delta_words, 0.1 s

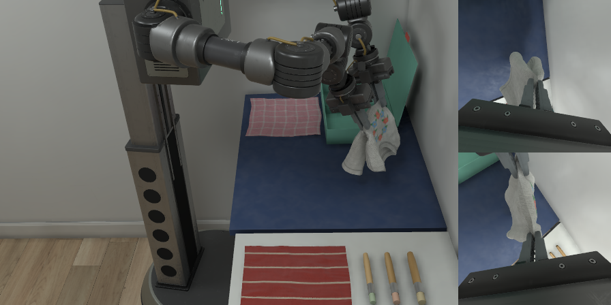R 287 826 1257, 44 90 4, 80 -37 -48, 4. L 353 825 1362, 28 93 -25, 80 -37 -47, 6. Base. Camera 1093, -5 57 82, 100 9 0

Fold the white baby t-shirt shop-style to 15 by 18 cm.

R right 8 up 1 near 5 tipnear 1 cw 5 tipright 2 close 4 L right 17 up 1 near 11 tipnear 1 cw 5 tipright 2 close 2 B500500500
